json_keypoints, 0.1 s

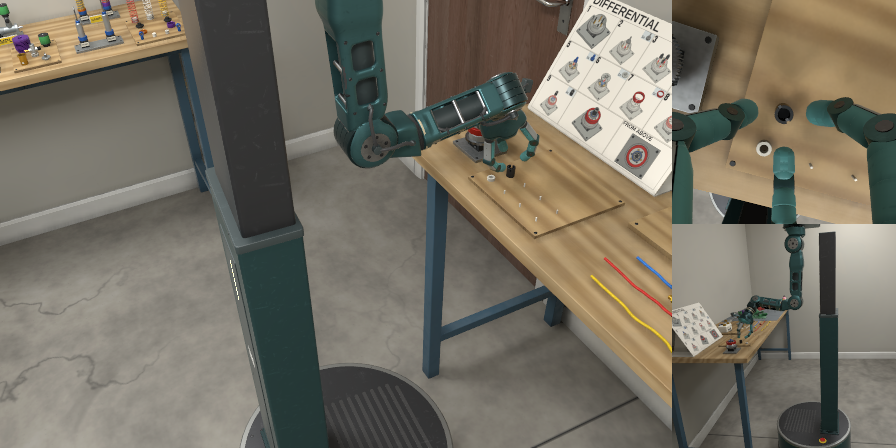R 442 89 55, 35 9 -93, -12 -98 -14, 42, tips 0 -32 152, 25 14 152, -24 14 152. Base. Camera -255 -895 830, 23 75 -63, 94 -35 -6
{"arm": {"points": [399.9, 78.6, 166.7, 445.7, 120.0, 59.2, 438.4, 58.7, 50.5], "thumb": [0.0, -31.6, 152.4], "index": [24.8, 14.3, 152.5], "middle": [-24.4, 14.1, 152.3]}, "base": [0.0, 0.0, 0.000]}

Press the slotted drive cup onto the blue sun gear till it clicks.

{"arm": {"points": [426.1, 85.2, 165.4, 453.1, 116.7, 49.9, 446.2, 66.1, 45.9], "thumb": [0.0, -22.9, 152.3], "index": [20.9, 11.9, 152.4], "middle": [-20.4, 12.1, 152.3]}, "base": [-0.1, 0.0, 0.000]}
